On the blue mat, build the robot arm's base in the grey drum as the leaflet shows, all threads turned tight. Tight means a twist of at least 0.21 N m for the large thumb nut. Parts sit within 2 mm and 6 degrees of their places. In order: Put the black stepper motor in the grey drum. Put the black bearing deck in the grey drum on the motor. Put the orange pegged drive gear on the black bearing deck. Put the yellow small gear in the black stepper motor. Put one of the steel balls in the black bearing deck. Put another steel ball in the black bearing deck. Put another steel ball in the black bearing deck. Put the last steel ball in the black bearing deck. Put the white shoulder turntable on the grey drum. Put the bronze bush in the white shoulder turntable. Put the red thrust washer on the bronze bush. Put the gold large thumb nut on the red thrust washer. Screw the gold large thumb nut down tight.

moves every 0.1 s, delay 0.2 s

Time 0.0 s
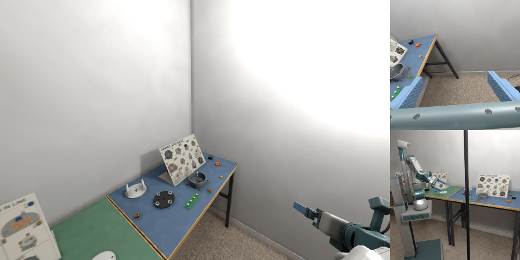C518 R596595330521550584589525463110e507536252 E500518

hold
E501510
E502536
E504568
E505594
E505600
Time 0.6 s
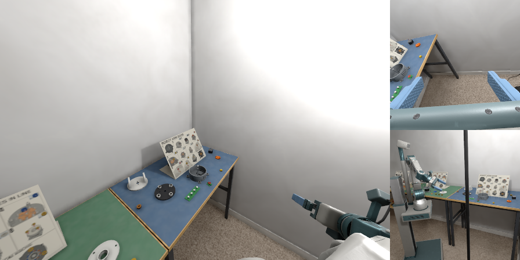C522 R597594330521550584589525463110e507534252 E501522

E504585
E503554
hold
hold
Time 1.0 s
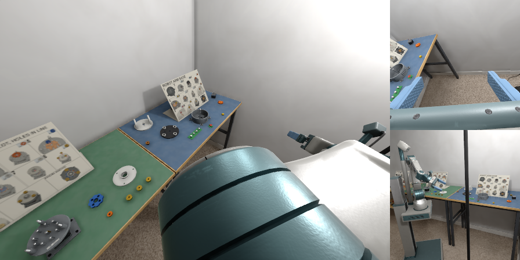C544 R598585331522550584589525461110e508526255 E502545

hold
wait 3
B500500499
B500500491
B500500477
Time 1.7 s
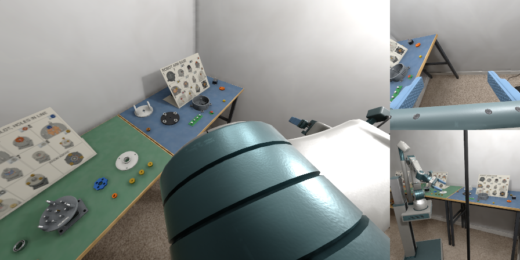C548 R599584331523550584588525461110e508525256 E502548

B500500459
R501500500 B500500446
B500500436
R501500499 B500500430
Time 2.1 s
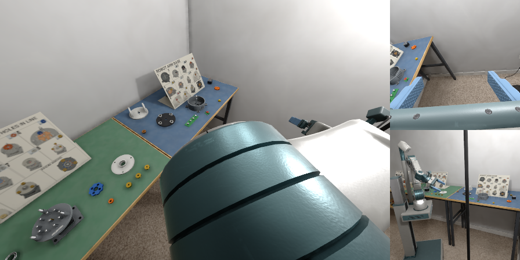C548 R599584331523550584588525461110e508525256 E502548

B500500427
B500500428
B500500433
B500500441
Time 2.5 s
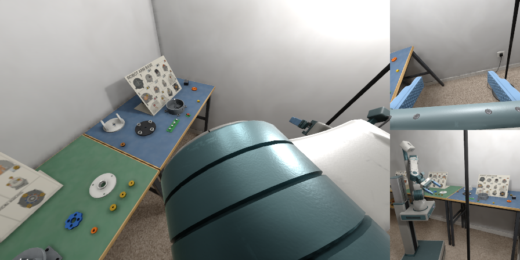C548 R599584331523550584588525461110e508525256 E502548

B500500452
B500500466
R499500501 B500500482
B502500495
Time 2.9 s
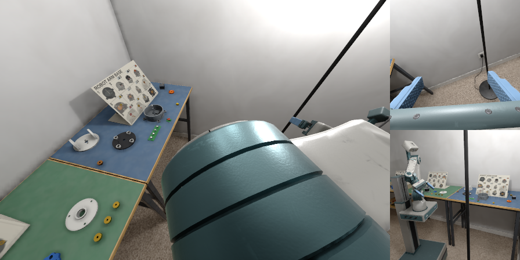C548 R599584331523550584588525461110e508525256 E502548

B507500501
B514500502
B522500501
B529500501
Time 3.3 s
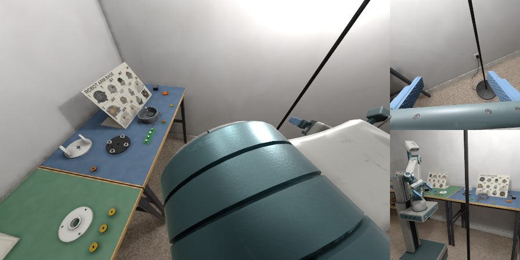C548 R599584331523550584588525461110e508525256 E502548

B536500501
B543500501
B549500500
B555500500
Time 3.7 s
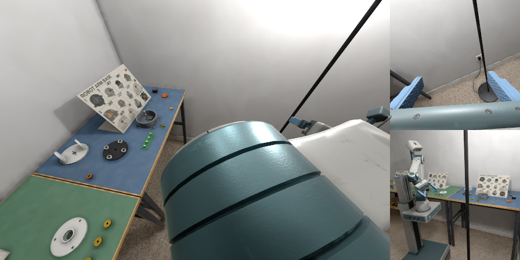C548 R599584331523550584588525461110e508525256 E502548

B560500500
B564500500
B566500500
B569500501
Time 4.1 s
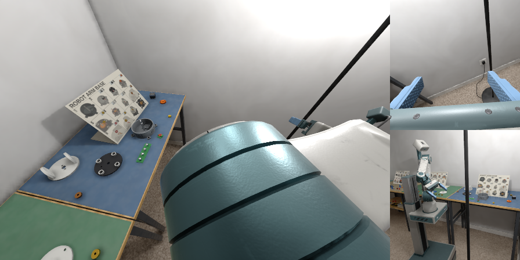C548 R599584331523550584588525461110e508525256 E502548

B571500501
B573500501
B573500501
B572500501
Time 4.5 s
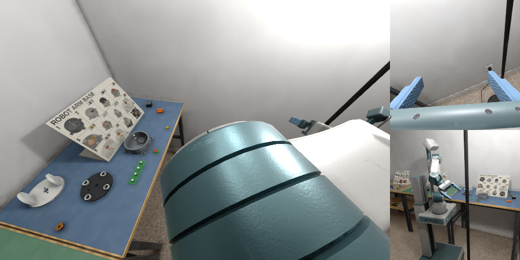C548 R599584331523550584588525461110e508525256 E502548

B571500500
B569500500
B566500500
B562500501
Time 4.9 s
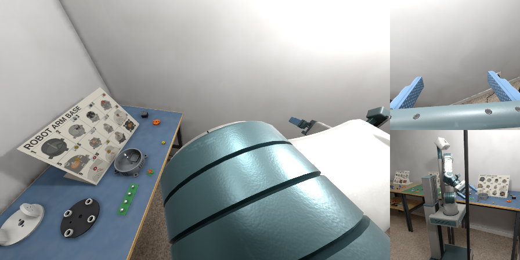C548 R599584331523550584588525461110e508525256 E502548

B557500501
B552500501
B546500500
B540500500
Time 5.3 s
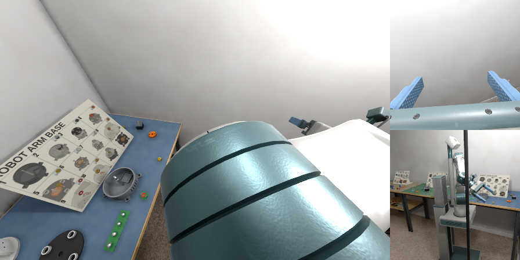C548 R599584331523550584588525461110e508525255 E502548

B534500500
B527500500
B519500500
B512500500
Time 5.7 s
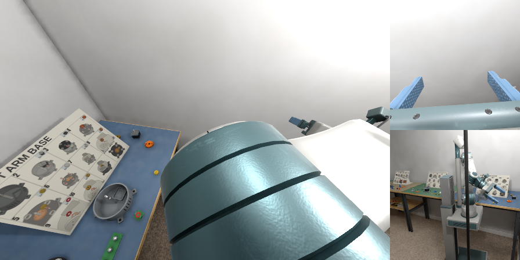C548 R599584331523550584588525461110e508525255 E502548

B505500501
B500500505
B499500514
B500500524
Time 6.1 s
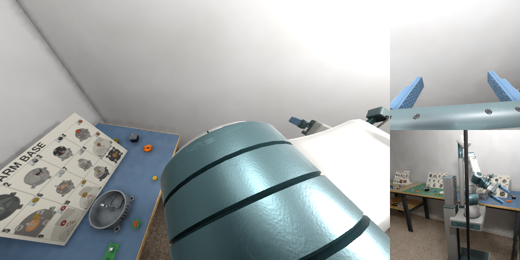C548 R599584331523550584588525461110e508525255 E502548

R499500501 B500500534
B500500542
B500500550
R500500501 B500500557
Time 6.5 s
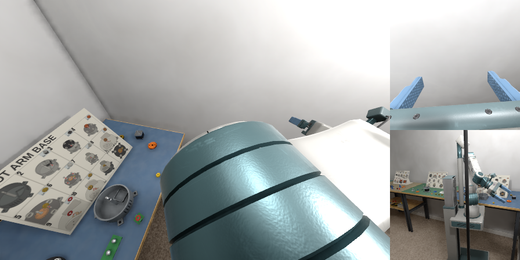C548 R599584331523550584588525461110e508525255 E502548

B500500564
B500500570
B500500575
B500500578
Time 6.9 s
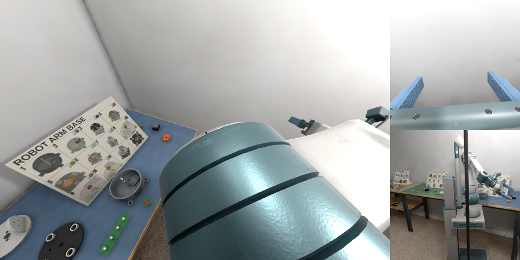C548 R599584331523550584588525461110e508525255 E502548

B500500581
B500500583
B500500584
B500500583
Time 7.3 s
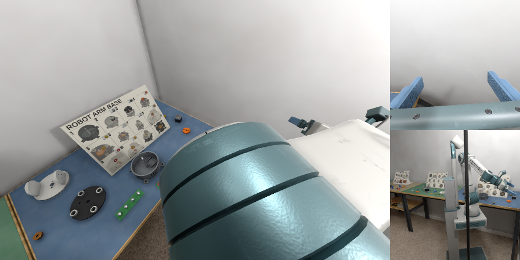C548 R599584331523550584588525461110e508525255 E502548

B500500581
B500500579
B500500575
B500500570
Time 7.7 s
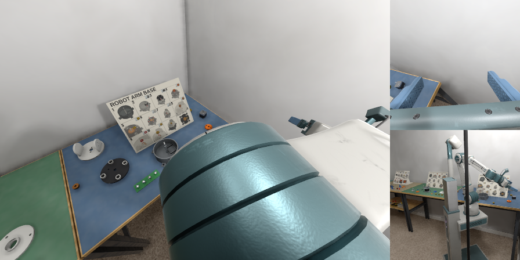C548 R599584331523550584588525461110e508525255 E502548

B500500564
B500500557
B500500550
B500500541
